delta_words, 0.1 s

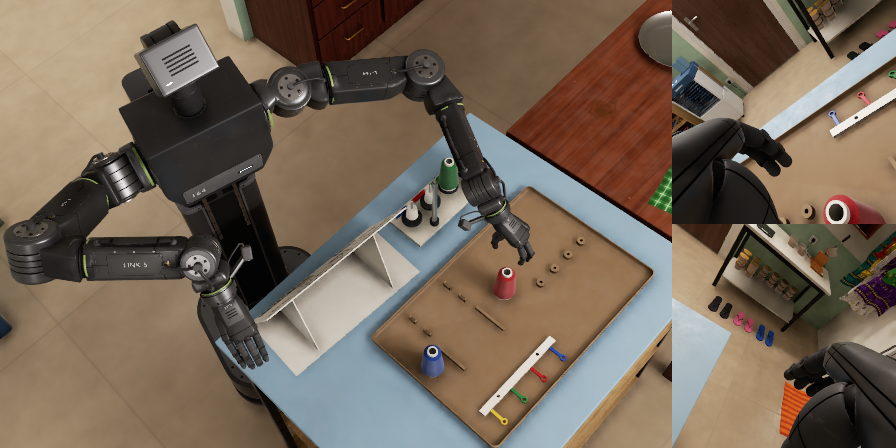R -297 1293 573, 0 100 0, 49 0 -87, 81, tips 13 -10 103, 18 89 104, 3 90 105, -11 90 102, -24 88 86. L 238 1567 880, -2 100 0, -81 -2 59, 56, tips 12 -4 105, 20 -73 105, 6 -74 105, -8 -34 55, -18 -33 50. Base. Camera 1763, -9 84 53, 99 11 0

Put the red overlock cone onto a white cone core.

R right 0 L right 3 down 45 near 3 tipright 1 close 1t500499500m500500500l500500500 B500500500
